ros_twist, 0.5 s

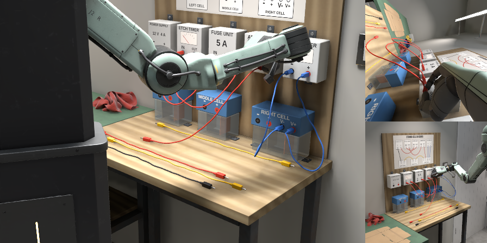R 347 -659 269, 61 -46 -64, 78 50 38, 0, tips 24 43 128, 25 69 130, 8 54 75, -13 52 68. Base. Camera -955 -41 592, 91 -26 -33, -27 -96 0

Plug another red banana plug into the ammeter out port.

twist: {linear: {x: 0.005, y: -0.007, z: 0.000}, angular: {x: -0.01, y: -0.01, z: 0.01}}
gripper: {position: 0.000}
thumb: {thumb_x: 0.000, thumb_y: 0.001, thumb_z: -0.002}
index: {index_x: -0.001, index_y: -0.001, index_z: 0.002}
middle: {middle_x: 0.000, middle_y: 0.000, middle_z: 0.000}
ring: {ring_x: 0.000, ring_y: 0.000, ring_z: 0.000}
cmd_vel: {linear: {x: 0.000, y: 0.000}, angular: {z: 0.000}}
